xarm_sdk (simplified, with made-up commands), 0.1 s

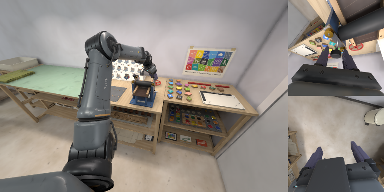R 420 -330 260, 0 0 -100, 0 -100 0, 94. L 350 836 233, 44 24 -86, -47 88 0, 44. Base. Head 83 36. Camera 171 87 602, 10 80 -59, 99 -12 0
right.set_servo_cartesian([420.3, -330.2, 259.8, 179.9, 0.0, 0.0])
right.set_gripper_position(850)
left.set_servo_cartesian([350.2, 836.4, 233.3, 179.8, 30.3, -151.9])
left.set_gripper_position(398)
base.move(0.0, 0.0, 0.0)
head.move(83.0, 36.5)

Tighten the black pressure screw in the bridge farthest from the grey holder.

right.set_servo_cartesian([420.2, -330.3, 259.8, 180.0, 0.0, 0.0])
left.set_servo_cartesian([350.7, 836.4, 234.2, 180.0, 21.0, -151.8])
base.move(-0.1, -0.1, 0.0)
head.move(82.9, 36.5)
